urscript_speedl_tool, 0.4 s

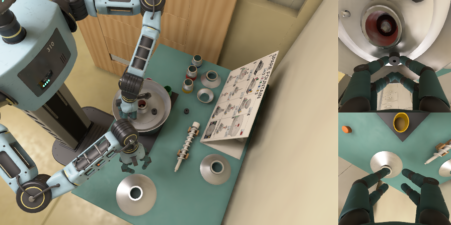R -106 972 222, 8 97 -23, 94 -1 33, 29, tips 18 -22 131, 19 23 131, -19 22 131, -19 -22 131. L -167 1002 444, -23 97 -9, 36 0 -93, 17, tips 20 16 129, 19 -17 131, -19 -4 126, -19 6 126. Base. Camera 1143, 1 91 41, 100 -1 0

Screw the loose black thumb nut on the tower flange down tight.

speedl(in_tool([0.000, 0.000, 0.000, 0.00, 0.00, 0.00]), a=5) # right
rq_move(190) # right
set_thumb([0.000, 0.000, 0.000]) # right
set_index([0.000, 0.000, 0.000]) # right
set_middle([0.000, 0.000, 0.000]) # right
set_ring([0.000, 0.000, 0.000]) # right
speedl(in_tool([0.000, 0.000, 0.000, 0.00, 0.00, 0.00]), a=5) # left
rq_move(217) # left
set_thumb([0.004, 0.084, 0.049]) # left
set_index([0.000, -0.124, 0.094]) # left
set_middle([0.000, -0.088, 0.072]) # left
set_ring([0.000, 0.089, 0.070]) # left
set_base([0.000, 0.000, 0.000])
